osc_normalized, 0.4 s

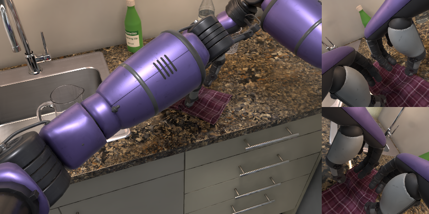R 944 -75 50, -8 8 -99, 51 86 3, 43, tips 26 47 218, 42 116 219, 11 116 219, -17 70 115, -37 69 105. L 873 0 48, 6 -9 -99, -89 -46 -2, 42, tips 26 -48 217, 42 -116 219, 11 -116 219, -17 -70 116, -37 -69 104. Camera 113 202 713, 73 -13 -67, -21 -98 -4

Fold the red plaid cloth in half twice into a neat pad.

[0.000, 0.000, 0.000, 0.000, 0.000, 0.000, 0.50, 0.000, 0.000, 0.000, 0.000, 0.000, 0.000, 0.000, 0.000, 0.000, 0.000, 0.000, 0.000, 0.000, 0.000, 0.000, 0.000, 0.000, 0.000, 0.000, 0.000, 0.000, 0.50, 0.000, 0.000, 0.000, 0.000, 0.000, 0.000, 0.000, 0.000, 0.000, 0.000, 0.000, 0.000, 0.000, 0.000, 0.000]
